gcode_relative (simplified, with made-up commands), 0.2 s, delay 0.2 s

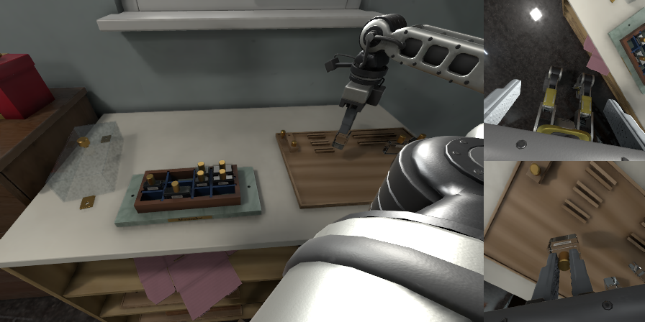R 227 -579 131, 0 -1 -100, 12 -99 1, 15. L 360 99 379, 0 0 -100, 0 -100 0, 110. Base. Head -46 42. Camera 98 -60 428, 52 -53 -67, -72 -70 0

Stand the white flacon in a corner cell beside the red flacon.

T1 G91 G1 X31.8 Y47.5 Z5.9 A-0.1 B-0.3 C-5.8 S0.0
